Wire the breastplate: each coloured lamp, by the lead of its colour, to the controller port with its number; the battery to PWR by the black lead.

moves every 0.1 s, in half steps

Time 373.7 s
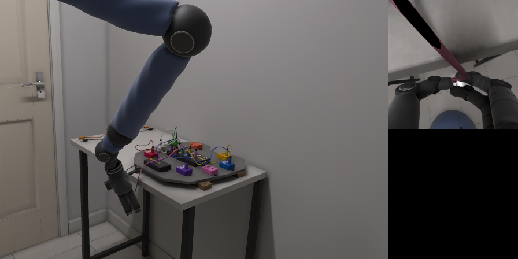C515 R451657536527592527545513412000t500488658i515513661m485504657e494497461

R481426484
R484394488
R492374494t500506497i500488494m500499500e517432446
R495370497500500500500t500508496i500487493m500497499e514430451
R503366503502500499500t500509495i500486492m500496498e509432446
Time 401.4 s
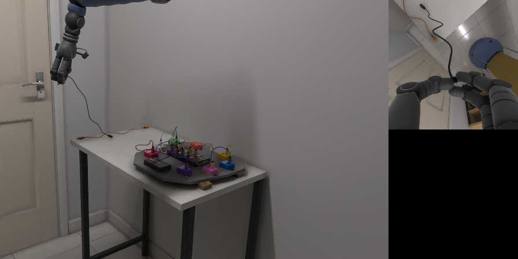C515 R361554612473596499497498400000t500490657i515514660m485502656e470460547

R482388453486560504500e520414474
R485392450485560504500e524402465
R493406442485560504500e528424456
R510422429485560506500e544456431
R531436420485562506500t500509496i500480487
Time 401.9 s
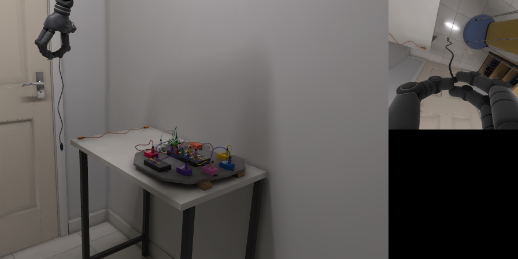C515 R359531599471596503451488414000t500490657i515514660m485502656e477439537

R551470412483564507500
R564500413481564507500
R570526420482564509500e564538374
R574540427482564509500e558542367
R575546431482564509500e552542360
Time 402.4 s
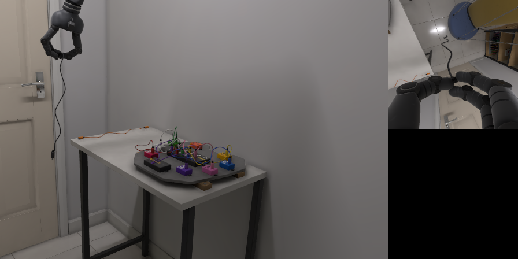C515 R377530577468594508411473462000t500490658i515514660m485502656e492445508

R573550431482564509500
R568546437484560508500
R563542440484556508500
R561540443484554508500
R566544437482558509500
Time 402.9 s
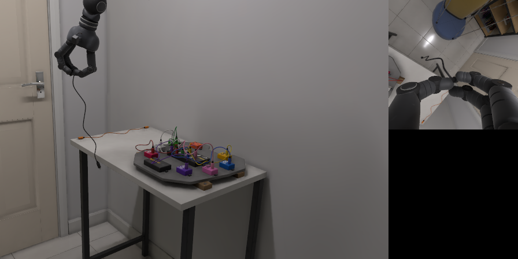C515 R395542561465593512409463517000t500490658i515513660m485502656e500455474

R573548431482562509500
R574550429482564511500
R574550427483564513500
R574550427481564513500
R575550431481564513500t500509497i500480486
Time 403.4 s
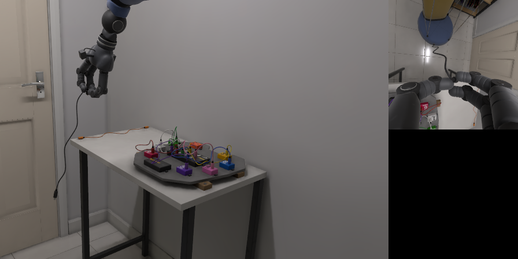C515 R415556542463591517439462569000t500490658i515513660m485502656e499460435

R579550438479562514500
R587550446479560516500
R593548459481560515500
R599544474481560515500
R603540492479560516500
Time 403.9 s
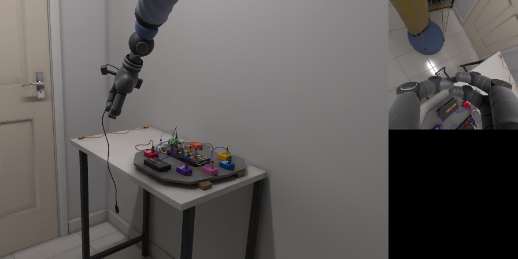C515 R438569530460589522491472596000t500490658i515513660m485502656e492458410

R604536510479558516500
R603530529481556515500
R602526543481554515500
R601522552481554515500
R598518559481552515500e518510553
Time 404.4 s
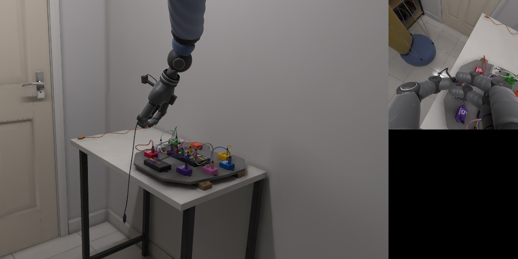C515 R466577538458587526542493591000t500490658i515513660m485502656e493460414

R596518560481550515500e518510561
R599520561483548515500
R600524559483546515500
R600532557485542514500
R594546552487538512500
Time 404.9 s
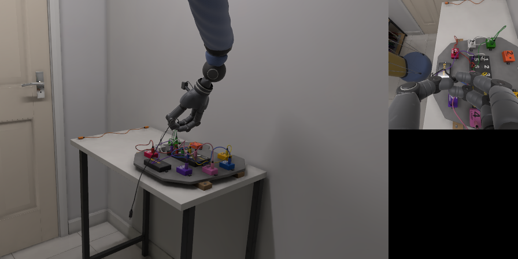C515 R493584553457585530575515565000t500490658i515513660m485502656e498464431

R581562541490528509500
R560572530495514503500
R536572518498506499500i500479485e504530563
R517554510
R505528505
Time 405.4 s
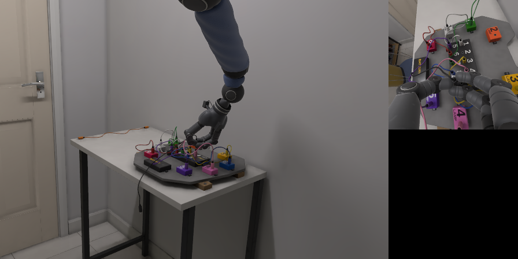C515 R508602561456584531582523553000t500490658i515513660m485502656e499471447

R499510498
hold
hold
hold
R496498501
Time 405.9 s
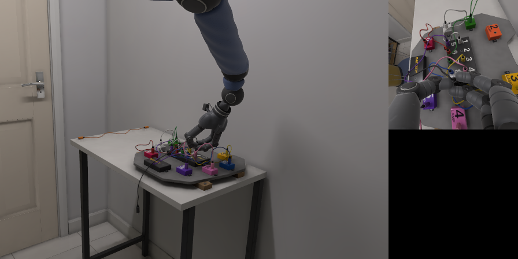C515 R508603561457585531582522553000t500490658i515513660m485502656e499472448

hold
hold
hold
hold
hold
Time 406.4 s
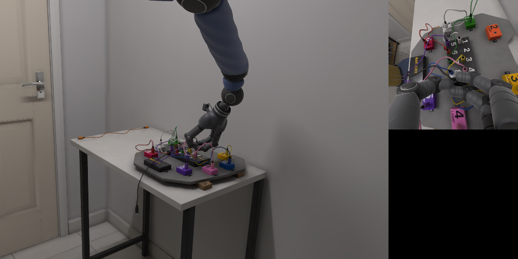C515 R508603561457585531582522553000t500490658i515513660m485502656e499472448

R498494499
hold
hold
hold
R499504498498504501500
R503512497494510502500
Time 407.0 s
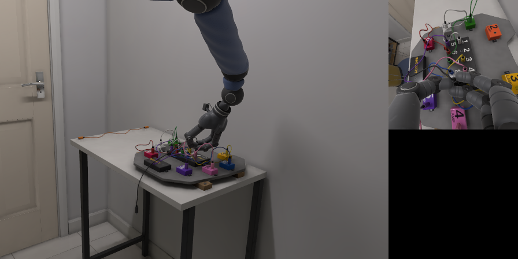C515 R508604561457585531582522552000t500490658i515513660m485502656e499472448

R505522497492512502500
R503526497492512502500
R499526498
R499520498t500514491i500484493
R499514498
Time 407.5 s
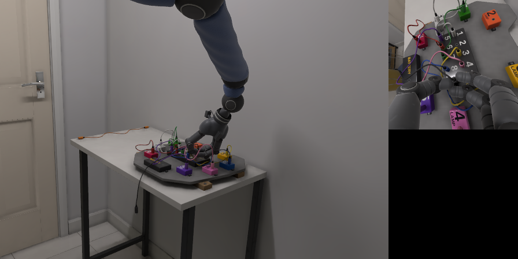C515 R509610561458586530585526545000t500490658i515513660m485502656e499475450

R498510499
R496508499
R496506499m500495497
R498508499
R498510499
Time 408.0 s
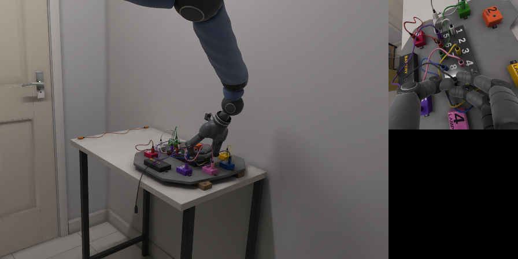C515 R510613561458586531586525545000t500491657i515514661m485502656e499476451

hold
hold
hold
R498508499t500519487i500477487m500490494
R498510499t500522484i500475485m500488492
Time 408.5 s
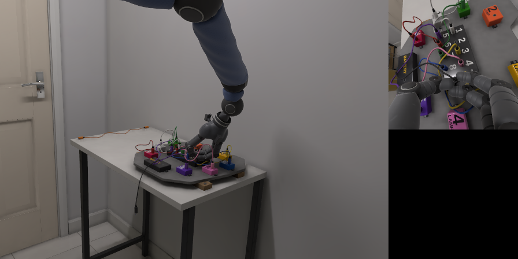C515 R510613561458586531586525545000t500491657i515514661m485501656e499477452

R498512499i500474485m500488492
R498514499t500522484
R499514498
R499514498
hold
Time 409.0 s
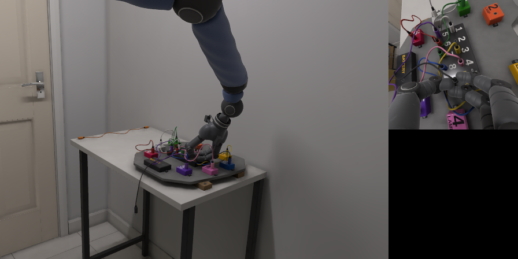C515 R510614561459586531586525545000t500491657i515514661m485499656e499478452

hold
R498514499494500493500
R499516496491500488500
R499518496491500488500
R501518496493500489500
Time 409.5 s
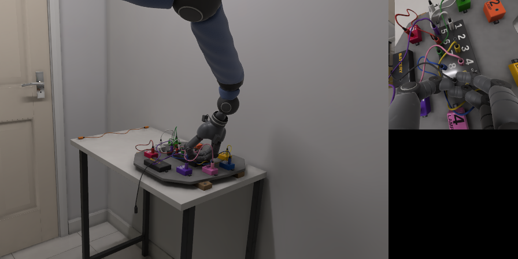C515 R509615561464590527587521544000t500491657i515514660m485499656e499477453

R501520496491500490500
R503522495492500492500
hold
R503520495497502497500
R502520493
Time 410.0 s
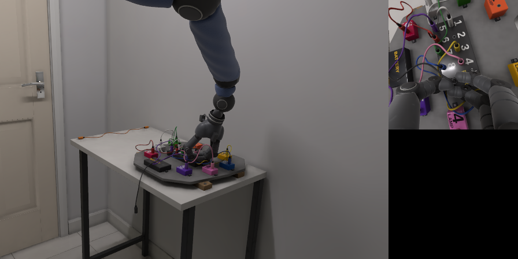C515 R510615561469592524588518544000t500490656i515513659m485499655e499476454

hold
R502520493498500501500
R502524493500500500500
R502528493e498506509
R504530493
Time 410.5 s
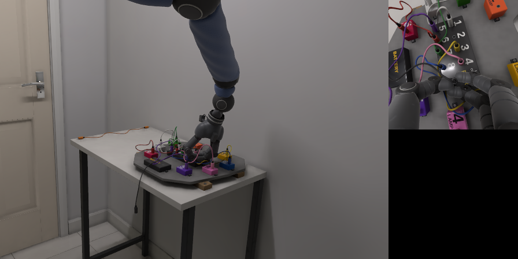C515 R510615561470592524588517544000t500490656i515513659m485498655e499476454

R504532493
hold
hold
R501520496500500500500
R497506497
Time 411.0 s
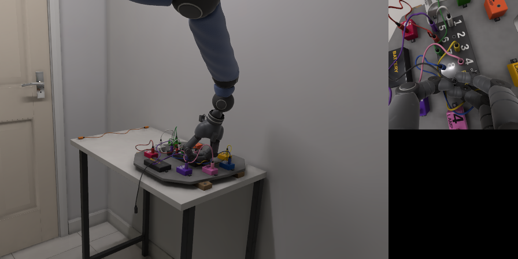C515 R510615561471593524588517544000t500489656i515512659m485498655e499476454

R496498499
R498492499
R498490499
hold
R498492499
hold
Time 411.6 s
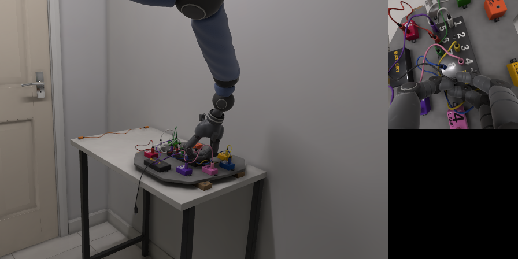C515 R510615561470592524588517544000t500491657i515514661m485499656e499475452

hold
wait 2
Rt500513490i500483491m500498497
Rt500499498i500496497m500511502
Rt500491501i500503499m500518504
Rt500490501i500504499
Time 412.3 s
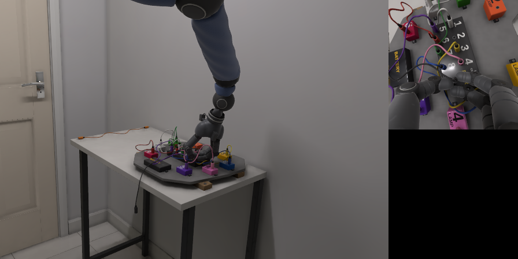C515 R510614561470592524588517544001t500488657i515515661m485507658e499475452

Rt500491501
Rt500496501i500502499m500507502
Rt500499500
Rt500501500m500505502
hold
Ri500499500
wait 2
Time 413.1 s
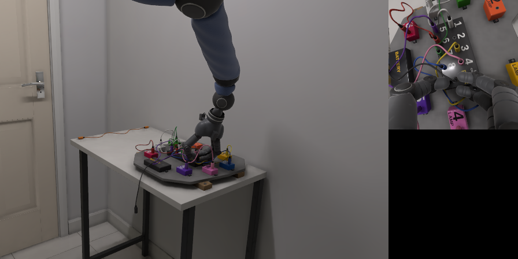C515 R510614561470592524588517544013t500481658i515517660m485517659e499475452

R496478499m500504503
R496454499
R501416496m500501501
R503392487501496498500m500498499
R486396479510476489500e502456454
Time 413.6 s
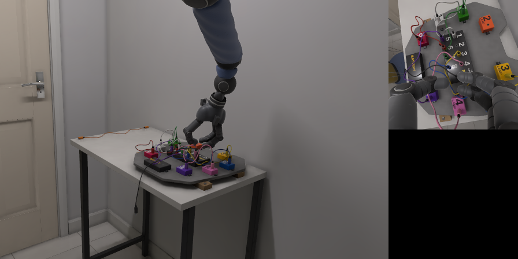C515 R510597559472593525588515546015t500481658i515517660m485519661e500469446

R464418472516452481500
R446446469518436473500
R440468468519428470500m500499499
R438484469519424468500
R442494468519424468500
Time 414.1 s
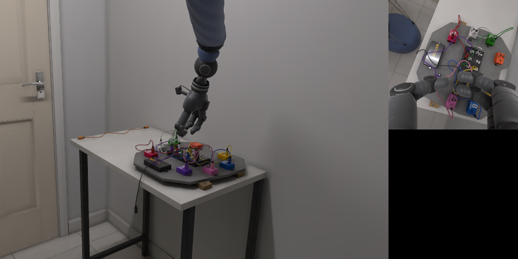C515 R497587552481595526545485588014t500481658i515517660m485518660e498462430

R444500467516424467500
R446504467514424465500
R448506468512422466500
R449506470510422466500
R449506470507422465500
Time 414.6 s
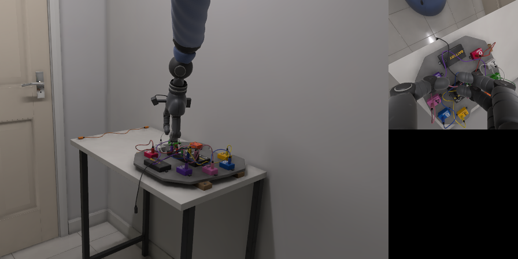C515 R485589544492596527472471592014t500481658i515517660m485518660e496461421

R449506470507422463500
R449508470505422464500
R447508471503422464500
R447508472501422463500
R447508471499422463500e498496492
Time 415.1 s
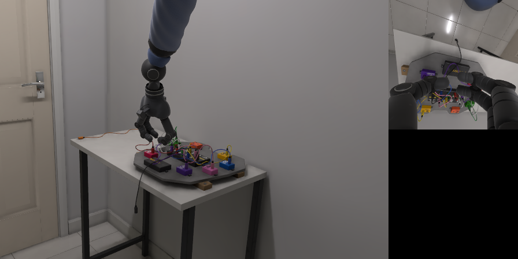C515 R472592536504596529413489548014t500481658i515517660m485518660e494461416

R449510470497422464500
R449512470494422462500
R448522468492422463500
R451526471490424463500
R456534472488424462500
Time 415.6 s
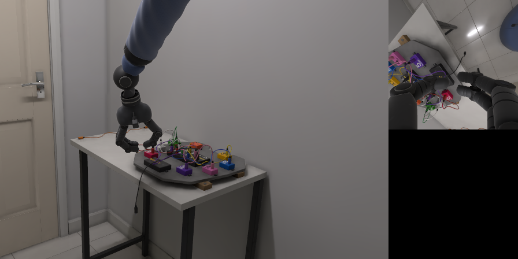C515 R460597529516594530404522481014t500481658i515517660m485518660e494463417

R458540474486424462500
R463548477484424463500
R468552480484424463500e504522532
R477556483482428463500e507524533
R485558490480430464500e506530538
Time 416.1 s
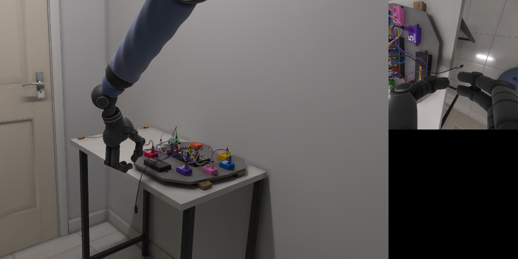C515 R453611524527592530449540424014t500481659i515517660m485518660e496469426

R487562489478432464500
R492566494479434466500
R496570493479436466500
R498576492476436465500e501544551
R497588495480446472500
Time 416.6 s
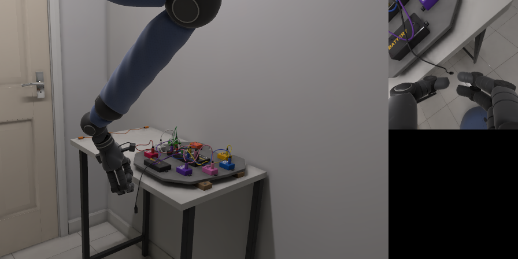C515 R452630522537588530511528405014t500481658i515517660m485518660e497480438

R498604499487468483500
R498610499494486493500
R498604499e487562561
R498582499e486552541
R498554501502500499500e486544510
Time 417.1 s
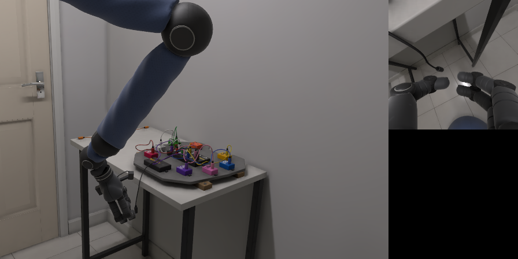C515 R452655522538588530522523405014t500481659i515517660m485518660e494496454

R498528499e489530490
Re496512491
hold
hold
R498498501
hold
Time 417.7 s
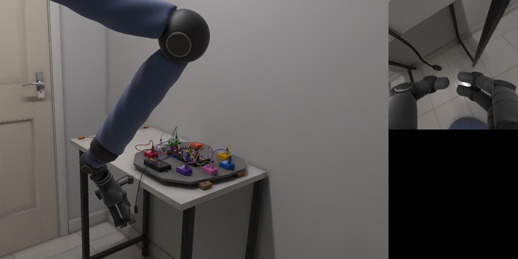C515 R452659522538587530522523405014t500481658i515517660m485518660e493500453

hold
hold
R497498511496500501500
R496496524490500503500
R494496533486500504500
R497494534485500504500
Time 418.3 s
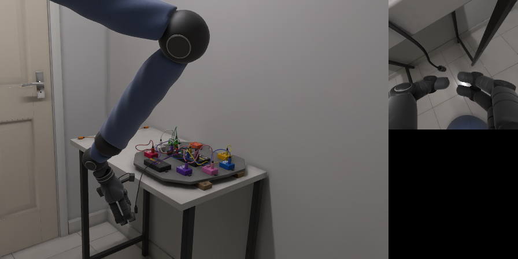C515 R452659526537589526522519404014t500481658i515517660m485518660e493501456

R500496533486500504500
R504498530490502503500
R510500524
R511500520
R509500512
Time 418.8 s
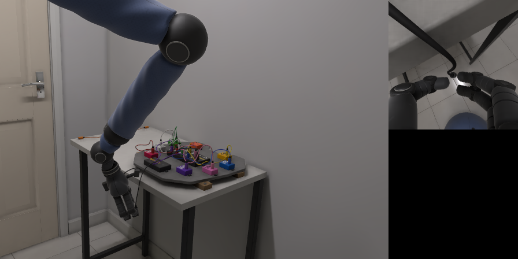C515 R454659533535592519521513403014t500481658i515517660m485518660e492502462

R508500508
hold
R501498502
hold
Rt500505500i500496500m500495500
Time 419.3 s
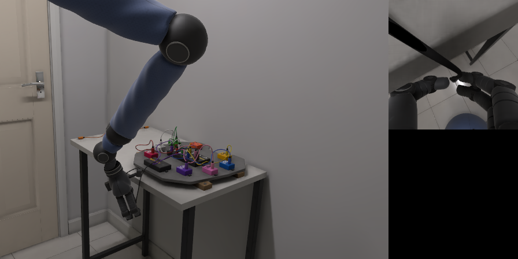C515 R455659534535592519521513403014t500481659i515517660m485518660e492502462

hold
Ri500496500m500495500
Rt500504500i500495500m500495500
Rt500498500i500501500m500495500
Rt500498500i500501500m500495500
